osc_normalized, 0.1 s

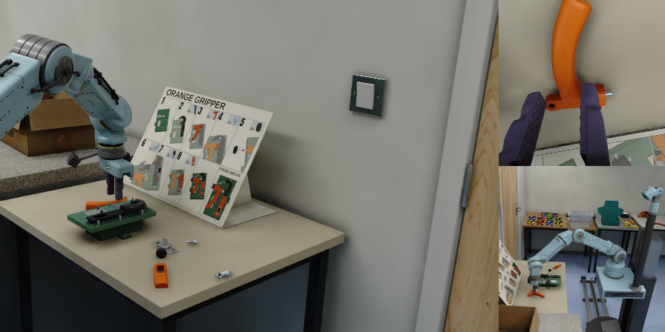R 645 280 43, 1 0 -100, 12 99 0, 33. Base. Camera -157 -942 544, 70 66 -28, 70 -71 6

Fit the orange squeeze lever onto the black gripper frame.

[0.003, -0.003, -0.014, 0.000, 0.000, -0.008, 0.09, 0.000, 0.000, 0.000]
